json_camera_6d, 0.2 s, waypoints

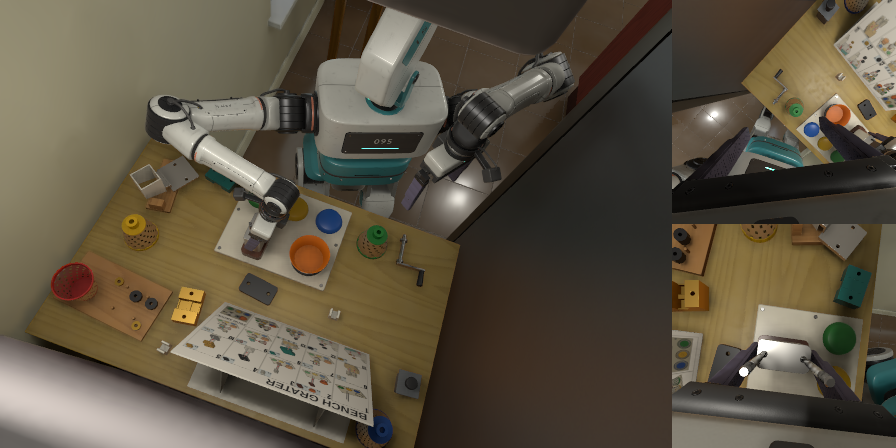R -211 17 1161, -37 30 88, 33 -85 42, 92. L 211 -79 961, -13 40 91, -81 49 -33, 128. Base. Camera 1171, 13 -40 -91
{"right": {"position": [-0.211, 0.017, 1.161], "rotation": [-0.872, -0.441, -0.214, 0.325, -0.846, 0.422], "gripper": 0.092}, "left": {"position": [0.211, -0.079, 0.961], "rotation": [0.575, 0.776, -0.259, -0.808, 0.487, -0.332], "gripper": 0.128}, "base": [0.000, 0.000, 0.000]}

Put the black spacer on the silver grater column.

{"right": {"position": [-0.211, 0.014, 1.156], "rotation": [-0.871, -0.441, -0.214, 0.325, -0.846, 0.422], "gripper": 0.099}, "left": {"position": [0.211, -0.079, 0.961], "rotation": [0.575, 0.776, -0.259, -0.808, 0.487, -0.332], "gripper": 0.128}, "base": [0.000, 0.000, 0.000]}
